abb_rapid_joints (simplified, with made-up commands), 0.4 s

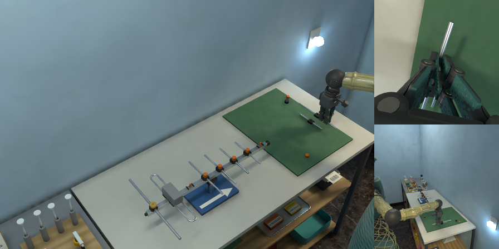R joints 112 85 61 101 -90 -82 -152, 617 -641 861, 0 0 -100, 21 98 0, 7. Torso joints 597. Base. Camera 51 966 2231, 50 -55 -67, -74 -67 0
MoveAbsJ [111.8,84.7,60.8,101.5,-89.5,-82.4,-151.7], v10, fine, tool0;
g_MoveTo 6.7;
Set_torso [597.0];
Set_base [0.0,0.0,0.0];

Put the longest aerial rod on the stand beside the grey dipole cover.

MoveAbsJ [109.0,81.9,64.1,107.0,-89.6,-82.8,-143.5], v200, fine, tool0;
g_MoveTo 0.0;
